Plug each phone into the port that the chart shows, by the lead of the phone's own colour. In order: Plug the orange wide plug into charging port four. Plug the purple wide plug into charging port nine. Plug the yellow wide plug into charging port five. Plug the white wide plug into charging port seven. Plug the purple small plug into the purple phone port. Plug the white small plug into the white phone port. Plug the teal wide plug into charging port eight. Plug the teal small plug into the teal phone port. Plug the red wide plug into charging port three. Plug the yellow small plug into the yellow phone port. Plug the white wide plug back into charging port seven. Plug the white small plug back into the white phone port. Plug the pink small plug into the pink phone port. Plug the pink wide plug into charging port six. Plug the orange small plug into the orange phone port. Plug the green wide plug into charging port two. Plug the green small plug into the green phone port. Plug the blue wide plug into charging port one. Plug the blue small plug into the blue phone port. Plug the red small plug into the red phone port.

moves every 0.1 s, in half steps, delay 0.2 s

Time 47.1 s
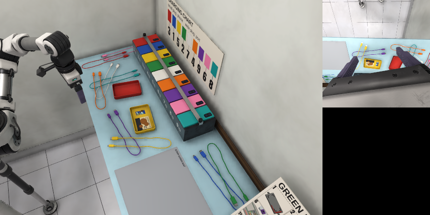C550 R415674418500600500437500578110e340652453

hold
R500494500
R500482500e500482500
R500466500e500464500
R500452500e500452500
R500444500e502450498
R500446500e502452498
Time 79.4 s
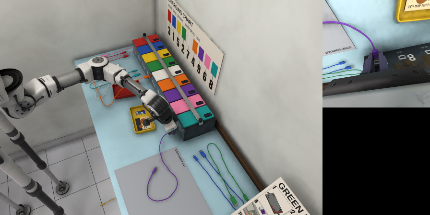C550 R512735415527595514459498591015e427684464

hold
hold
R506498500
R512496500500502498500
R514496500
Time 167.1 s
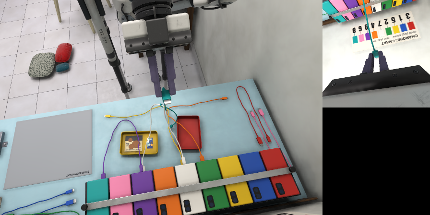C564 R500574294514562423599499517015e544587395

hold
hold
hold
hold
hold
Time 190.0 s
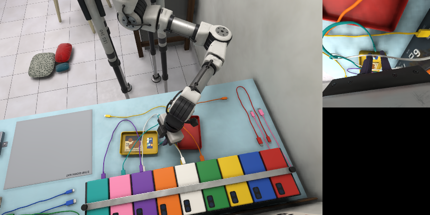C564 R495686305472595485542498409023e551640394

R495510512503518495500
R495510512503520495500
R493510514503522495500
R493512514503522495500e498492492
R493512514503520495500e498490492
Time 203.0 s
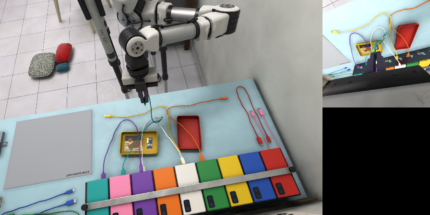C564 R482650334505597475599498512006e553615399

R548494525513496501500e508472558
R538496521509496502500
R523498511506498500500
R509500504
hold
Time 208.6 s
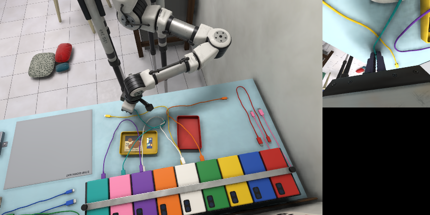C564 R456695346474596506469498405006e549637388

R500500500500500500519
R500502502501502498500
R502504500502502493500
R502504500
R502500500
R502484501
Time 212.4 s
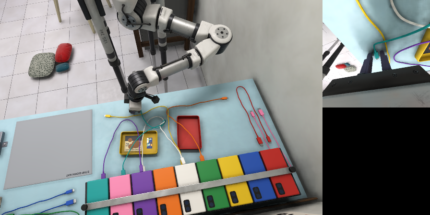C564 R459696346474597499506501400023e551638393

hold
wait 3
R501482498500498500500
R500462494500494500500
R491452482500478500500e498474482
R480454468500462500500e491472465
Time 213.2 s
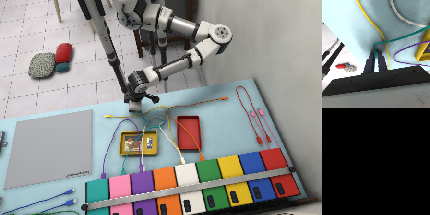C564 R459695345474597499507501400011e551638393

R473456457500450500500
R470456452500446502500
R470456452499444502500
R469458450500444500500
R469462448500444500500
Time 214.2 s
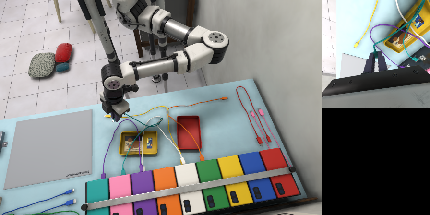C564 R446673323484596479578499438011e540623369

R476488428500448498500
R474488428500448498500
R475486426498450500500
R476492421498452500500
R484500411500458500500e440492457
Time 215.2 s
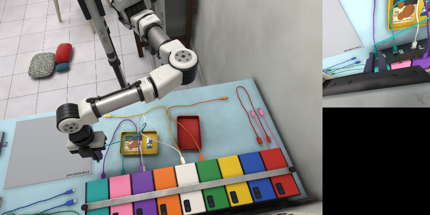C564 R436669282506596473599498513011e511616343

R504506476e493500498
Re498502499
R500498500
hold
hold
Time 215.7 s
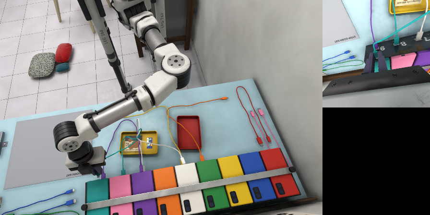C564 R437671272506596473599498516011e507617341

R500500494
R500498490
R499498488
R501498487498500499500
R502500485
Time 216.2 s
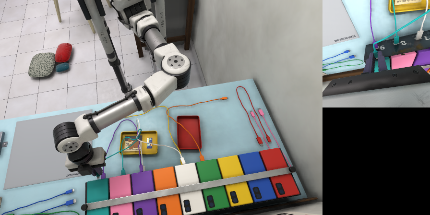C564 R437670271506596473599498516011e506618340

R504500484
R503500481498498500500
R503500479
R502500485
hold
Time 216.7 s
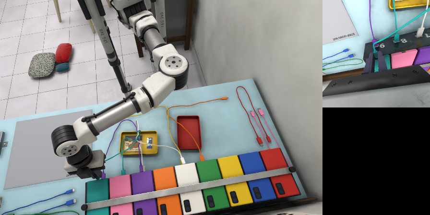C564 R438670268507596473599498517011e504618340

R502500491
R501500498
R500500500
hold
hold
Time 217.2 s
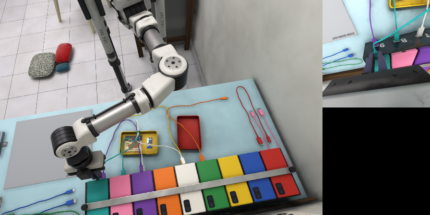C564 R438670268507596473599498517011e505618340

R502500500500500500514
R502500500500500500512
hold
hold
R500500500
hold
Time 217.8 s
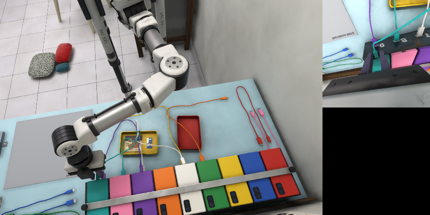C564 R438670268507596472599498517023e505618340

R498496500
R500480508
R508466517500500500504
R540468521e541482523
R576482524e565488537
R603492524e583492553
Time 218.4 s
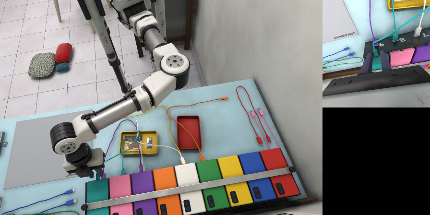C564 R438667270507596472599498517023e506616341

R609498524500502500500e585504559
R611500524e582506564
R611502524e574508564
R613502523500500500500e568504568
R611502524e565504572
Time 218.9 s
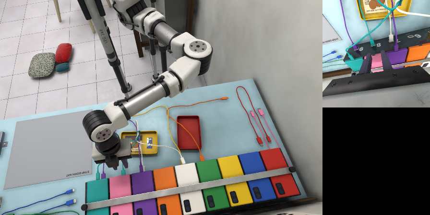C564 R462664277506596471599498516027e526615354

R611500522498500500500e559506572
R611500522e553510571
R613500523e546506571
R613502523500500498500
R613502521
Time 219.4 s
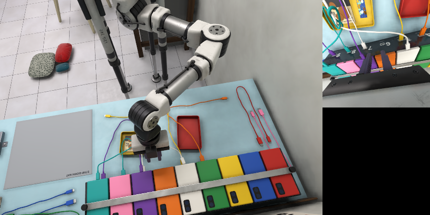C564 R491665283506595471599499516027e542617372

R611502524e530508565
R611502524500500500500e526504564
R613500523e524508562
R613500523498500500500e521514559
R613502523e515508552
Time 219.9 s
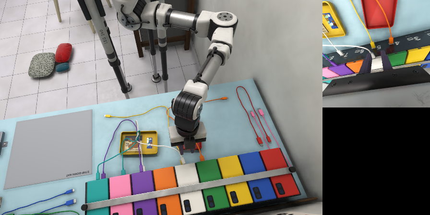C564 R523665290506595471599498515027e552620393

R611510524e514512546
R611514522500500498500e510514539
R608522521e509518535
R607538523e506524532
R606540521e504522524
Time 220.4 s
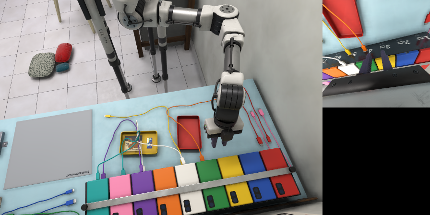C564 R549666296506595470599499515027e555622403

R604542521500500498500e502522518
R602544522e501524512
R602546522498500499500e500528508
R600544520e499522502
R594540520
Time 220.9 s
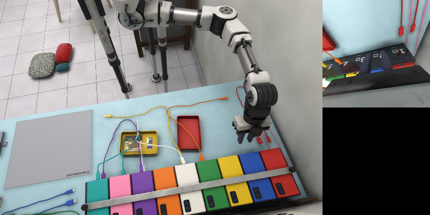C564 R579678302506595470599499514027e556630408

R574530515
R550522510
R526510504
hold
hold
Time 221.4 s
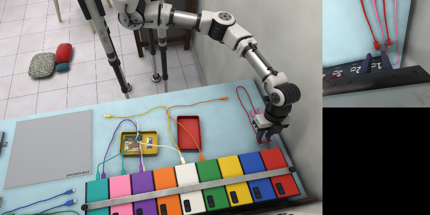C564 R597686307505595469599499514027e555634406

hold
R500500500
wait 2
R498512499500496500503
R496524499502492501500
R496532499502490501500
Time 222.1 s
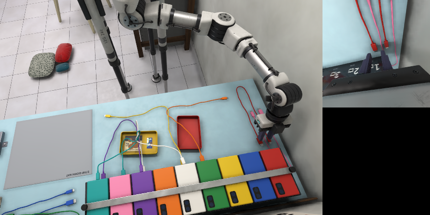C564 R598686307506595469599498515027e555634406

R496532501502492501500
R496530501502496500495
R498524500502498500500
R500514500
hold
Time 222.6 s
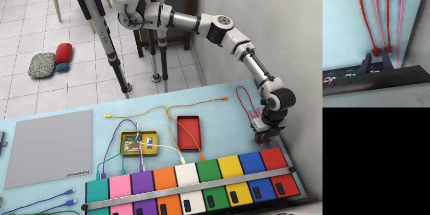C564 R597693307507595471598499521030e554637406

hold
R500500500500500500475
hold
hold
hold
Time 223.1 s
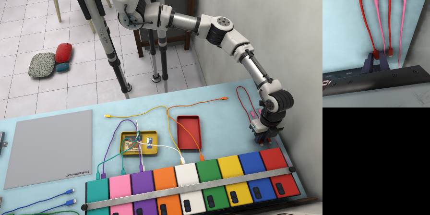C564 R597695307508596471598499521016e554638405

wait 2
R499480502e503482505
R494458501498500500500
R481432499
R461420493500502500500
R443414487
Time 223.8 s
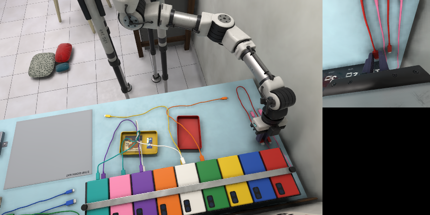C564 R596689307508595471598499521015e555635406

R428420485500502500500e503458505
R413442480500504500500e501464506
R400466478e500476500
R391486476500504502500e500490492
R391498476e499496486
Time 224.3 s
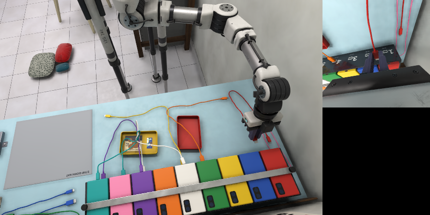C564 R576671302508595470598498519015e556625408

R396518479
R408538480500502502500
R442564483
R476576485498502500500e496538493
R497560478e495528487
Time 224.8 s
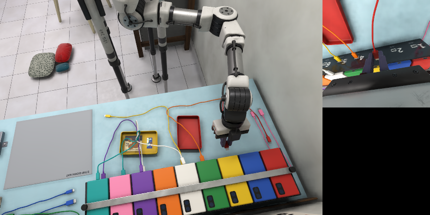C564 R553675297507595470598498517015e555626405

R503530472e494512475
R505510478
hold
hold
R500500500
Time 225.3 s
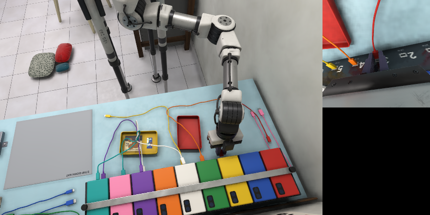C564 R552686292507595470599499517015e554632400

hold
hold
hold
R500502500502500500500
R502504500
R503504495502502501500
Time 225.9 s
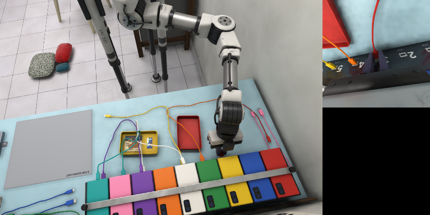C564 R552686292507595470599498517015e554632400

R502502491
R501500485
R501500481
R503500479
R503500481
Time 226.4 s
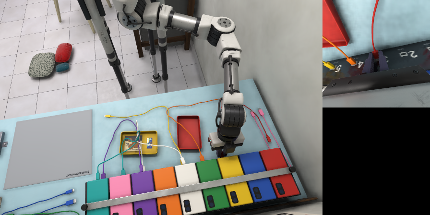C564 R553686290506596471599499516015e553632398

R502500485
R503500489
R503500495
R500500502
hold
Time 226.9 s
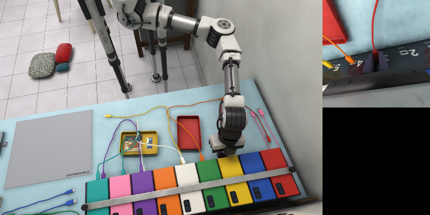C564 R553686289505596472599499516015e552632395

hold
R500500502500500500515
R500500502500500500512
hold
hold
hold
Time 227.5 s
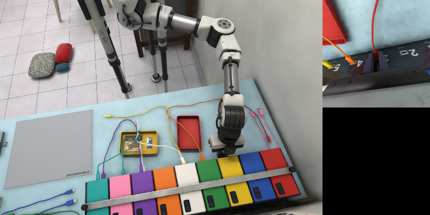C564 R553686289506595471599499516015e553633396

hold
R498498500
R498482507
R490466517500504500496e506478517
R458466529500516498500e509478527
R421478538500528498500e508492533
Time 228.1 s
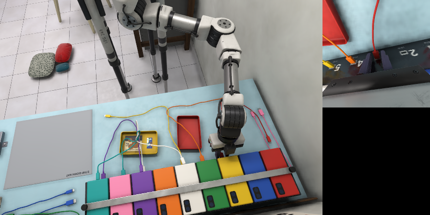C564 R553685290506595471599499516027e553632397

R397492542500538500500e507500527
R391496544500542502500e504504526
R390500546500542502500e502508516
R387496544500544500500e500506510
R387504544500544500500e501506506
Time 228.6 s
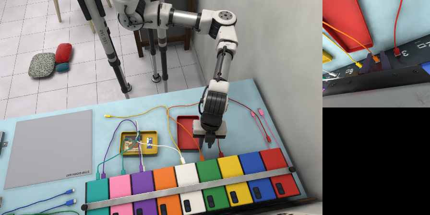C564 R531680300498595470599498488023e555630405

R389498544500544500500
R387500544500542500500
R387496544500542502500
R387500544500544502500e494504475
R389500544500544500500e492500467
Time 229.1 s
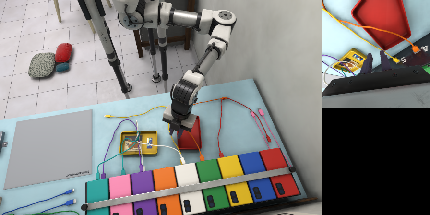C564 R505680310488595472589498455023e555631405

R387500544500544500500e490500459
R389498544500542502500e486500452
R389498544500542502500e485498446
R391498544500542500500
R389500544500542500500
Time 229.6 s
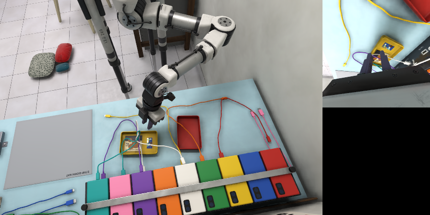C564 R476680321479595479566498425023e553632396

R389500544500542500500
R389500544500544502500
R392502545500546502500
R404514545500550502500e453506427
R429528530500552500500
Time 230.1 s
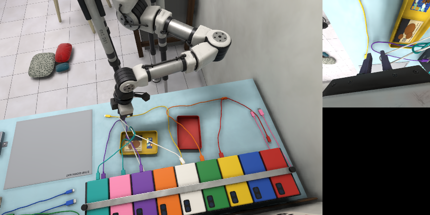C564 R448680331473595488533498406023e545632377

R460532514500544500500
R484528504500532502500
R498516500500518502500
hold
hold
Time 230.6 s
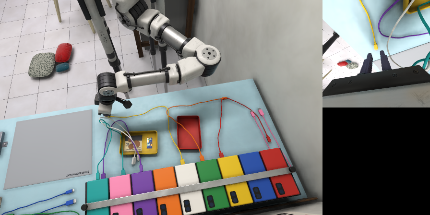C564 R432686338470595500494498400023e536635364

hold
hold
R498512499500502500500
R493526498501506498500
R491536498501508498500
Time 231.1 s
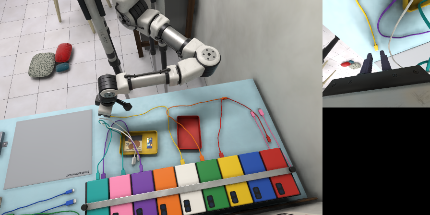C564 R432686338470595502491499400023e536636365

R494536500501506498500
R496530501500504500500
R498522500
R500512500
R500506500
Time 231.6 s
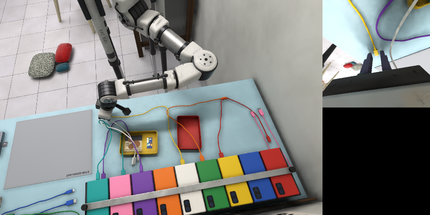C564 R431694338471596504486500401023e533640363

hold
R500500500500500500477
hold
hold
hold
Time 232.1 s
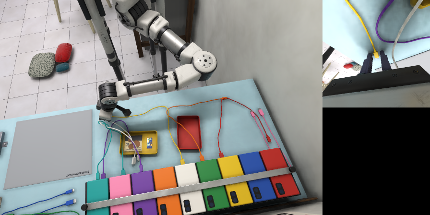C564 R430696338471596504486500401023e533641363

hold
hold
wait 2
R504492516500498500500e505488505
R506480533500494500500
R511468545500492500500
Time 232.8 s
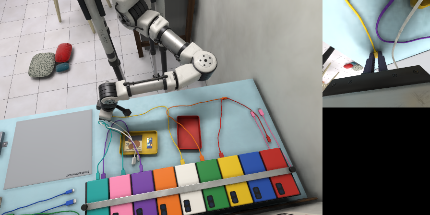C564 R430696338471596504486500401011e534641363

R515456546500490500500
R527434533502488500500
R535414518502484500500
R545404507500480500500e538448544
R557404504500476500500
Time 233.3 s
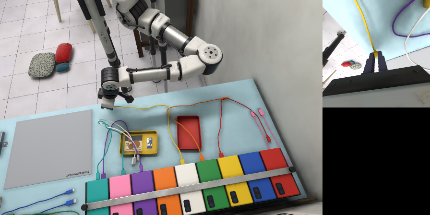C564 R434686347471596501493499400011e539635368

R577418502502466500500
R594436497502458500500
R611458491500452500500e552492627
R621474489500448500500e545496639
R623482488500444500500e532502636
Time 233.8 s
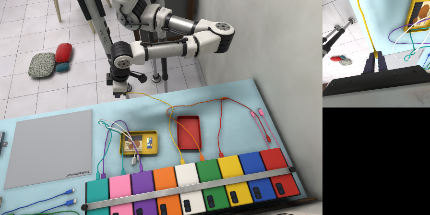C564 R451664348471596494520499402011e550625386

R624484486500444500500e519502627
R625484481500444500500
R625488479502446500500
R620492470501448498500
R616498461500450498500e499488548
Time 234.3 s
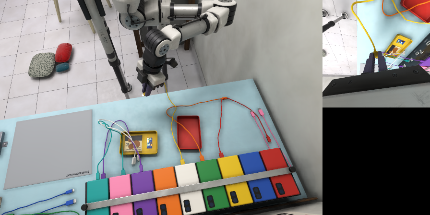C564 R482659345477595481563500423011e557626420

R609504450500452498500
R603508443500454500500
R597512435500458500500
R594514429500460498500e504496474
R591514428500460498500e504492466
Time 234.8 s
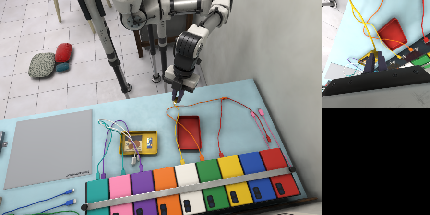C564 R512658335488596473590500457011e556625430

R591514428500460498500e503492462
R591516428500462498500e501496454
R588518424500462498500e500496449
R577526419500466498500e498496441
R563532414498470499500
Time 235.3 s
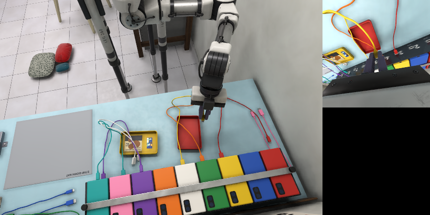C564 R536662318498596471600499491011e557624422

R545534415498478499500
R528532421498486499500
R515522436500492498500
R507512453e493498454
R501504473e494496477
